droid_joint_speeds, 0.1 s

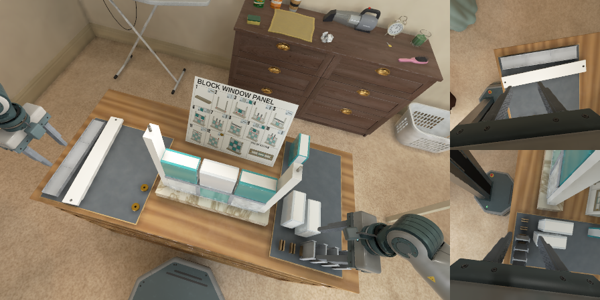R joints 101 82 -102 129 -82 80 -45, 416 -385 216, -1 20 -98, 100 2 0, 69. L joints 118 84 -121 119 -89 86 -55, 442 503 210, 0 0 -100, 100 2 0, 67. Torso joints 795. Base. Camera 257 -59 878, 49 5 -87, 27 -96 10

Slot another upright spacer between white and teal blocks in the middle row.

[-0.26, 0.17, -0.10, -0.18, -0.31, -0.18, -0.32, 0.46, 0.00, 0.00, 0.00, 0.00, 0.00, 0.00, 0.00, 0.48, 0.000, 0.000, 0.000, 0.00]
